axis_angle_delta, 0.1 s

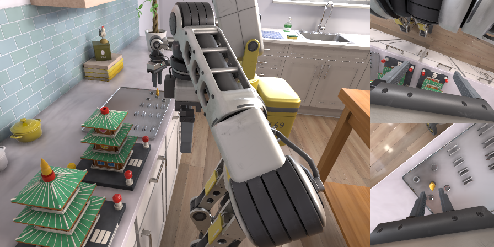R 354 -483 1002, 0 0 -100, 46 89 0, 32. L 200 259 1233, 0 0 -100, 0 100 0, 110. Base. Camera 206 669 1516, -1 -84 -55, -100 -2 4

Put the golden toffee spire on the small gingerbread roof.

right position: 0.0 0.0 -0.1; rotation: -0.73 -0.34 -0.59 0.1
left position: 0.0 0.0 0.0
base: 0.0 0.0 0.0
